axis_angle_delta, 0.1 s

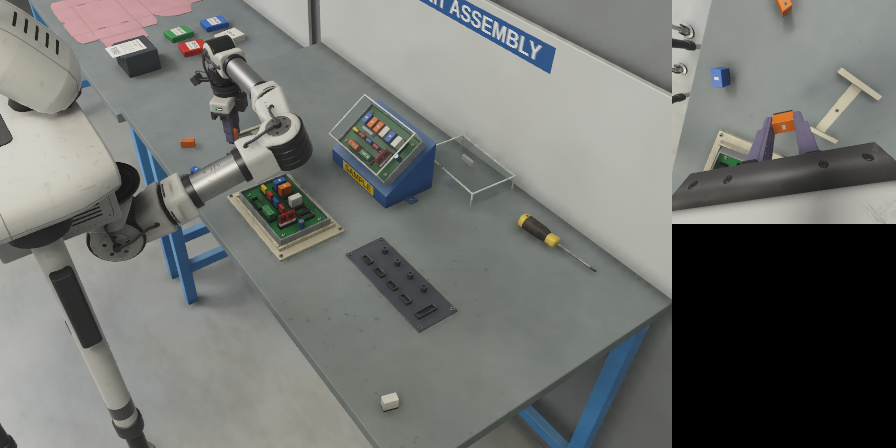R 621 283 86, 1 0 -100, 73 68 0, 27. Base. Camera 83 -1014 1044, 40 62 -68, 83 -55 -1

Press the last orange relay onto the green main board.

position: 0.6 -6.7 0.9; rotation: -0.03 0.02 -1.00 12.0; gripper: 0.0
base: 0.0 0.0 0.0
